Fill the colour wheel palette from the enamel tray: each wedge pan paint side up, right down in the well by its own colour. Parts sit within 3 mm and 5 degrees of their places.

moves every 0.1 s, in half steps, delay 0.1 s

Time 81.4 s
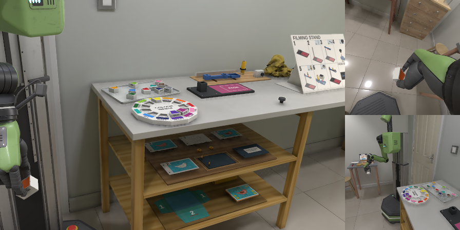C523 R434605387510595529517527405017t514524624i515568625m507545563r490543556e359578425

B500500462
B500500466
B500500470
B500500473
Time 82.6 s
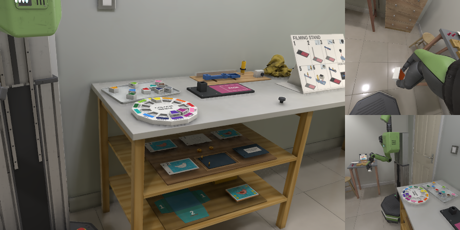C523 R417605383515595527498527404017t515524624i515568625m507545563r490543556e351578434

B469500500
B456500500
B445500500
B440500500
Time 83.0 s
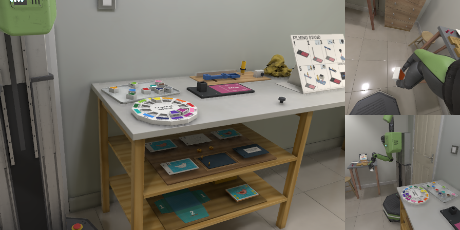C523 R407605393515595527498527404017t515524624i515568625m507545563r490543556e339578446

B439500500
B442500500
B448500500
B458500500
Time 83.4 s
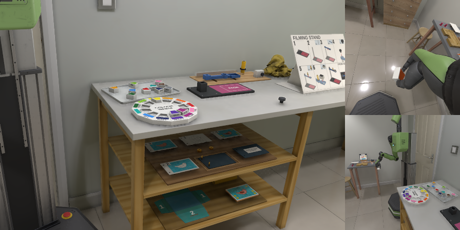C523 R389605411516595526498527404017t515524624i515568625m507545563r490543556e322578463

R501500499 B472500500
B487500500
B497500502
B501500506
